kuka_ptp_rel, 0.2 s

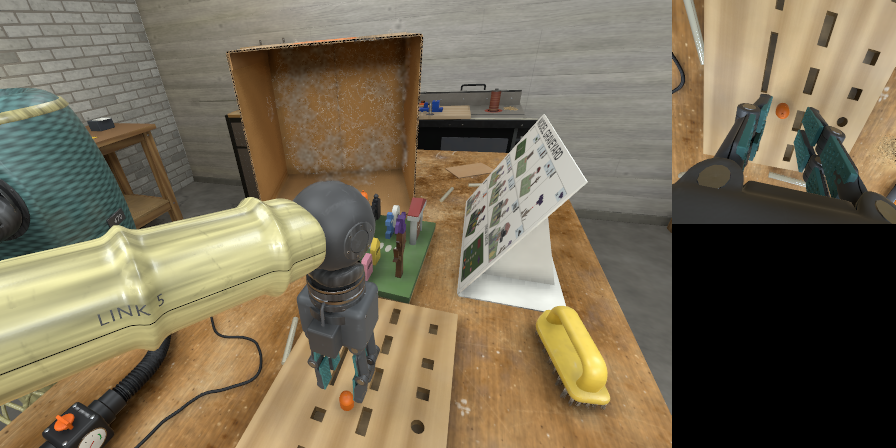R joints 123 63 54 106 -77 -80 -25, 701 -408 88, 0 1 -100, 89 -46 0, 39. Torso joints 589. Base. Camera 706 -678 479, 0 86 -51, 100 -5 -8

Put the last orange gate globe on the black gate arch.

PTP_REL {A1 -0.35, A2 0.28, A3 -0.46, A4 -0.05, A5 -0.44, A6 0.61, A7 -0.32}
